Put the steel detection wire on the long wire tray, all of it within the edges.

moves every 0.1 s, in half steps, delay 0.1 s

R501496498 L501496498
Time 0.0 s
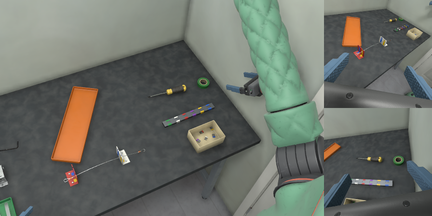C553 R605771495440550562574505567110e579634471 L437771346533544584593499464110e501800219

R490500494499498498500
R474506486501492496492
R448512477500486494500
R425520468501480489495 L501498498
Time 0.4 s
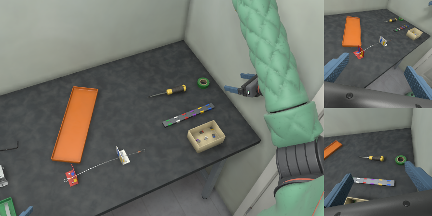C553 R601772493439551560571503570102e577634470 L437770346533544584593499464110e500800219

R410524464501476487500
R405526461500474485494
R402528460500474485500
R400528458500474485495
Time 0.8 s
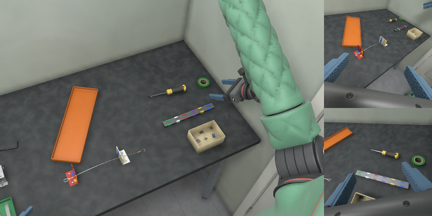C553 R582778486435557550559497581091e566634465 L437771346533544584593499464110e500800219

R401528456500474485500
R404526457500474485494
R403526456500472485500
R403526454500472485495
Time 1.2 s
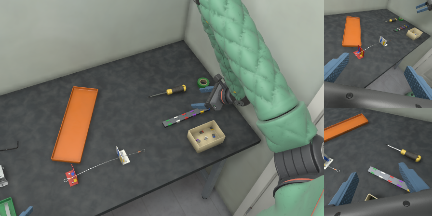C553 R561785478433564538542491590080e551634457 L437771346533544584593499464110e500800219

R406524449500474485500
R405522447498474486496
R406520444500474485500
R410520443500474485496
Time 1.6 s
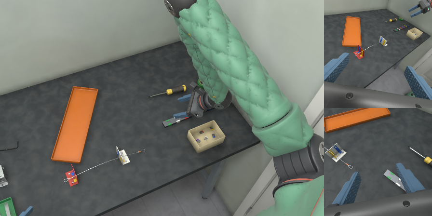C553 R541791468434571525523488597071e535635443 L437771346533544584593499464110e500800219

R414518440500474485500
R412518441500474485496
R416516442501476487500e420514395
R427512445499480488500e408532372
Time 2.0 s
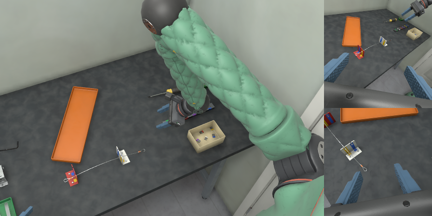C553 R522795456438578513503486599063e521635426 L437771346533544584593499464110e500800219

R432512446499480490496e403542354
R426514441501478489500e414548347
R419514439501476487495e425550342
R419516437500474485500e442544352
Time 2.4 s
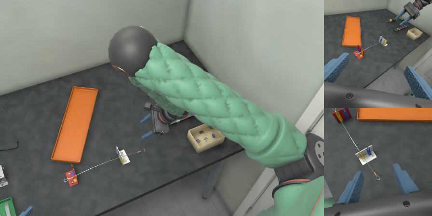C553 R506799444444583504487486598054e503642398 L437771346533544584593499464110e500800219

R421518438500472484495e456544367
R432522446500472485500e468542395
R436526455501474487497e473544416
R438538461501478489500e475556428
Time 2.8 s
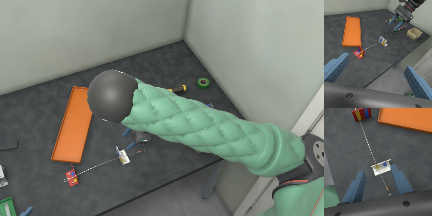C553 R490803432454588494466488593046e494649370 L437771346533544584593499464110e500800219

R443546466500484492500e476564440
R458544476500488494500
R478534489501492496500
R493518498
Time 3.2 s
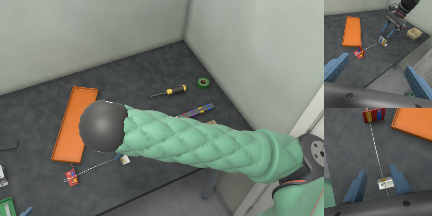C553 R479812425460591490455491589046e489659358 L437771346533544584593499464110e500800219

R500504500500498500497
R502496501500500500497
hold
hold
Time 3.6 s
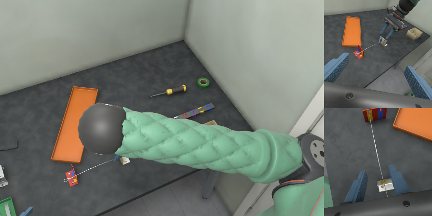C553 R479814425461592490454491588043e489662357 L437771346533544584593499464110e500800219

hold
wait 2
R507496502
hold
hold
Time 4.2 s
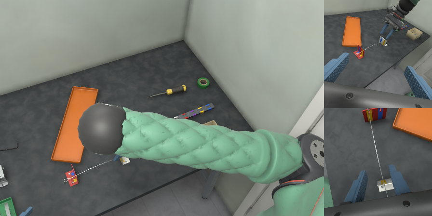C553 R479814425461592490454491589043e489661357 L437771346533544584593499464110e500800219

R502498501
hold
R502500501500500500497
R498512499
R491524498498500501491
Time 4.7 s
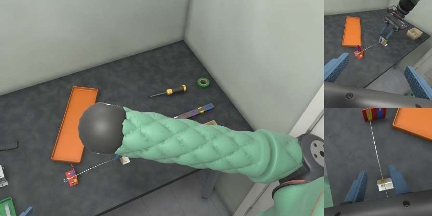C553 R479814425461592490454491589040e489661357 L437771346533544584593499464110e500800219

R482538496499498502500e485550500
R481546497501498502494e484560496
R482546494e486558495
R484538496500500500496e490548501
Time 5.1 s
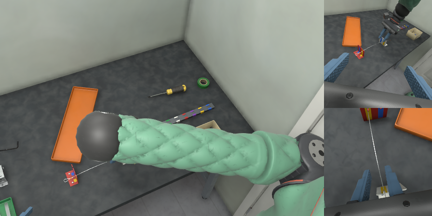C553 R475823424461591489454491588028e487669357 L437771346533544584593499464110e501800219

R489528497e492540502
R493522498e494534500
R498512499
hold
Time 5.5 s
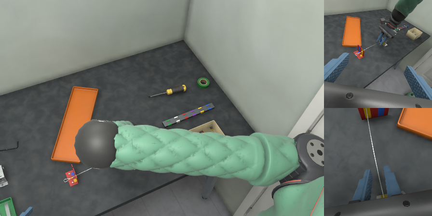C553 R473829424461591489453491588024e485676356 L437771346533544584593499464110e501800219

hold
R502498501500500500476
hold
hold
hold
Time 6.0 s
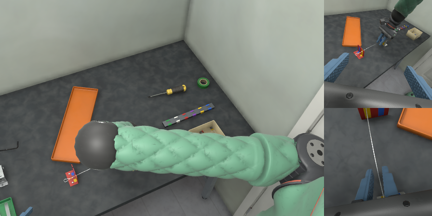C553 R472829424461591489454491588007e485677356 L437771346533544584593499464110e501800219

R502496501
R502488501
R502476501
R502456501
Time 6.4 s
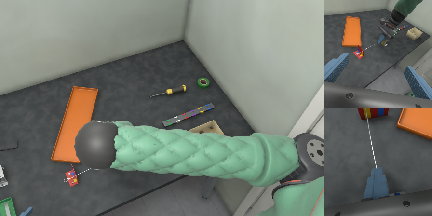C553 R472828424461591489454491588000e485676355 L437771346533544584593499464110e500800219

R504436501
R501416504
R498408507501496502500e517436493
R490408517502490501500
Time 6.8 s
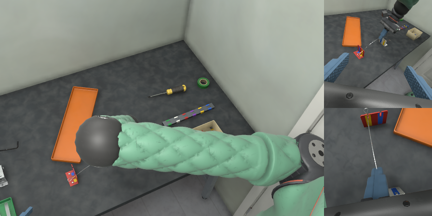C553 R472816424461591489454491588000e488666353 L437771346533544584593499464110e501800219

R483420529505486503500
R472448543505478505500
R463470554508472506500
R457488563510468506500
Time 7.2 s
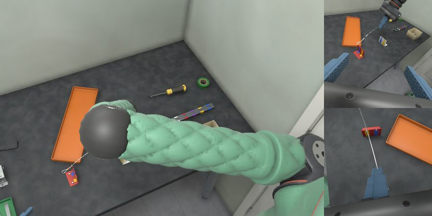C553 R468800429460591488445487582000e491656352 L437770346533544584593499464110e501800219

R451492571510464508500e488536555
R448496576510462508500e488540565
R447496580512462507500e489544567
R445496579513464509500e490548565
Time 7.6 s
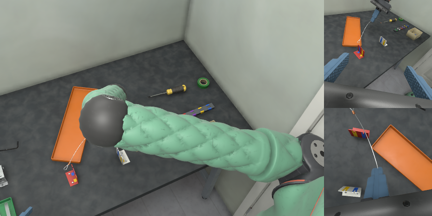C553 R458799443460590484427479565000e489660363 L437771346533544584593499464110e501800219

R445496579513464509500e491552569
R445498581512464507500e487574553
R445496579512464507500e485590543
R450500569513464509500e490582546
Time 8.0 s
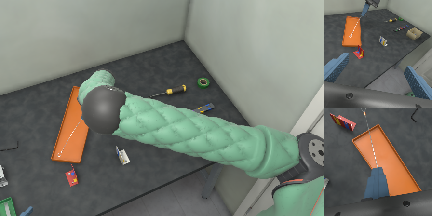C553 R445799460460589481414470541000e488668374 L437770346533544584593499464110e501800219

R456504559511464510500e497570557
R464516551510470508500e494588547
R473532545508476506500e495598536
R479546530505484505500
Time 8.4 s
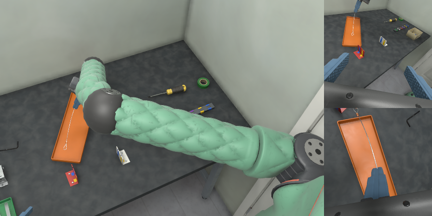C553 R435801474460589478408463515000e486682383 L437771346533544584593499464110e501800219

R485550523503490503500
R492540510
R499524502
R501506498502500501500
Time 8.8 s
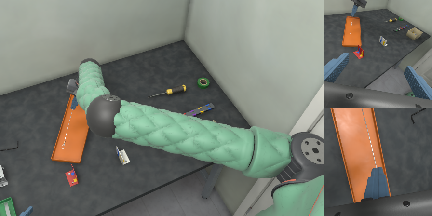C553 R432811479461589476408461506000e486695388 L437771346533544584593499464110e501800219

R501498498
hold
hold
hold
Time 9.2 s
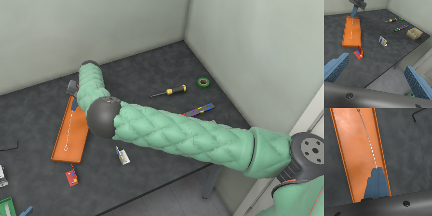C553 R431812479461589477408461506000e486696388 L437771346533544584593499464110e501800219

hold
R501496498
hold
R501494496
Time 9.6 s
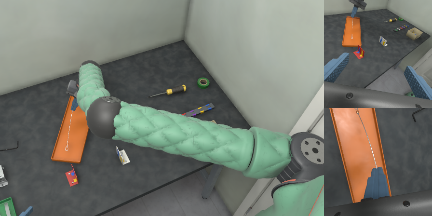C553 R431812479461589477408461506000e486696388 L437771346533544584593499464110e501800219

hold
hold
hold
R504516501
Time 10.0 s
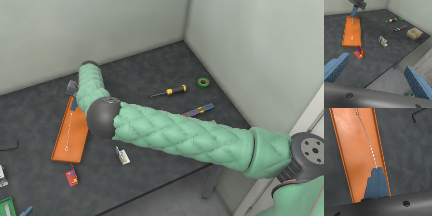C553 R431812479461589477408461506000e486695388 L437771346533544584593499464110e501800219

R504538501e505544526
R504556501e505564526
R502558501e504584507
R503560497e504590507
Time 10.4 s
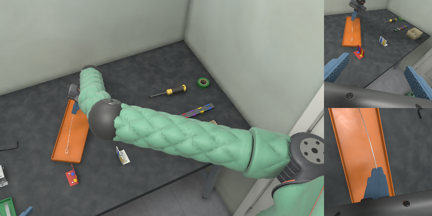C553 R432821479461589477408461506000e486700390 L437771346533544584593499464110e501800219

R501554498
R502546499
R504540499
R501530498
